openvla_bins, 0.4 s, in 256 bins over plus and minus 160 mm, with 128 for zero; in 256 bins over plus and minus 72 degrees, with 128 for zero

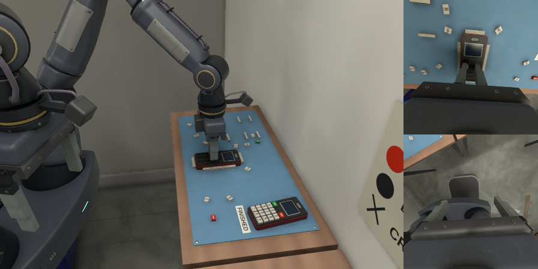R -217 81 452, 3 83 56, -17 56 -81, 110. L 31 48 824, 4 84 54, 12 53 -84, 18. Base. Camera 533, -3 -83 -56

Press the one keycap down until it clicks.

130 128 128 128 128 128 255 128 111 119 128 125 126 49 128 128 128
